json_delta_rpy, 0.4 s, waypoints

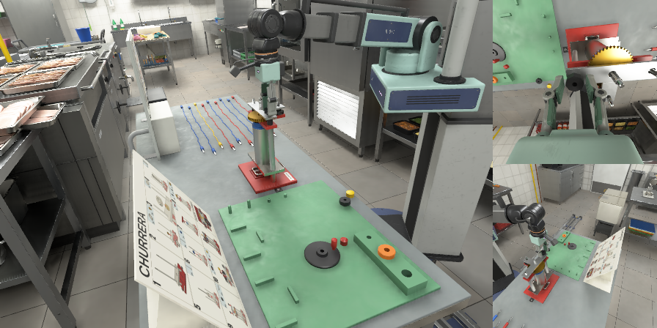R 509 417 271, 0 0 -100, 45 -89 0, 39. Base. Camera 372 1265 568, 22 -84 -49, -97 -20 -9

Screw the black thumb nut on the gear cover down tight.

{"arm": {"position": {"x": 0.1, "y": -0.1, "z": 0.0}, "rotation": {"roll": -0.3, "pitch": 0.1, "yaw": 58.5}}, "base": {"forward": -0.1, "left": 0.4, "turn_left": 0.0}}
